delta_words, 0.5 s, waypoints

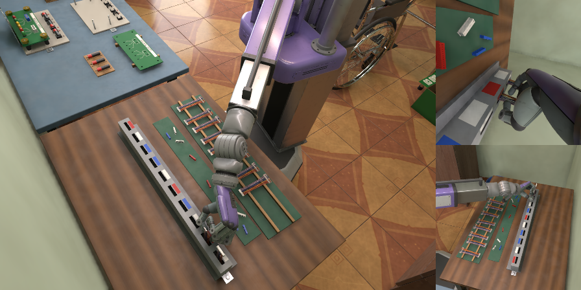R 20 724 236, -65 54 -53, 64 3 -77, 1, tips 18 32 105, 19 62 104, 7 34 81, -8 30 74, -18 32 66. Base. Camera 1593, 6 81 58, 100 -7 0

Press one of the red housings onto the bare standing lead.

R right 0 open 9t500495500i499506501m500502505r500501503l500501503 B500500500
